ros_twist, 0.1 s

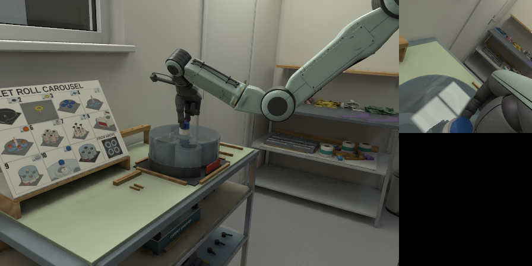R 702 72 1057, 0 0 -100, 26 -97 0, 16, tips 20 31 148, 20 79 150, 8 54 76, -13 51 68. Base. Camera 23 988 1342, 53 -80 -27, -82 -56 5

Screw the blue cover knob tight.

twist: {linear: {x: 0.000, y: 0.000, z: 0.000}, angular: {x: 0.00, y: 0.00, z: 0.00}}
gripper: {position: 0.001}
thumb: {thumb_x: -0.010, thumb_y: -0.084, thumb_z: 0.024}
index: {index_x: -0.008, index_y: 0.096, index_z: 0.032}
middle: {middle_x: 0.000, middle_y: 0.000, middle_z: 0.000}
ring: {ring_x: 0.000, ring_y: 0.013, ring_z: -0.003}
cmd_vel: {linear: {x: 0.000, y: 0.000}, angular: {z: 0.00}}
